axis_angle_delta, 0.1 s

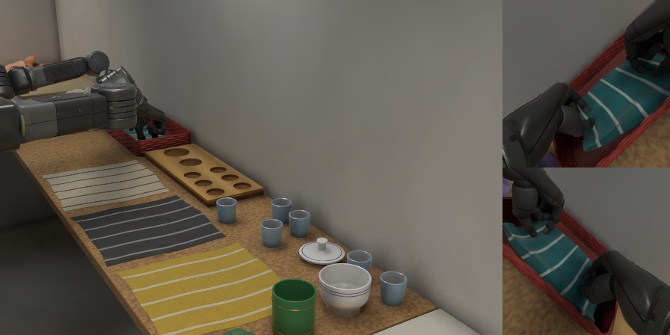R 686 47 20, 1 10 -99, 100 -5 1, 4, tips 16 33 124, 16 61 125, 6 44 74, -10 40 66, -21 39 60. L 748 189 21, -5 -9 -99, -86 51 0, 5, tips 15 -32 125, 16 -61 125, 6 -43 75, -10 -40 66, -21 -39 60. Base. Camera -381 -1375 602, 68 65 -35, 69 -72 0

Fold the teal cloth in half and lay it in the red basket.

right position: -0.6 -0.1 -0.1; rotation: -0.44 0.87 0.22 0.1; gripper: 0.6; thumb: 0.0 -0.2 0.0; index: 0.0 0.0 0.0; middle: 0.0 0.0 0.1; ring: 0.0 0.0 0.1; little: 0.0 0.0 0.1
left position: 0.1 -0.4 -0.1; rotation: -0.38 -0.80 0.47 0.1; gripper: 0.5; thumb: 0.0 0.0 -0.1; index: -0.1 -0.1 0.0; middle: 0.0 0.0 0.0; ring: 0.0 0.0 0.0; little: 0.0 0.0 0.0
base: 0.0 0.0 0.0
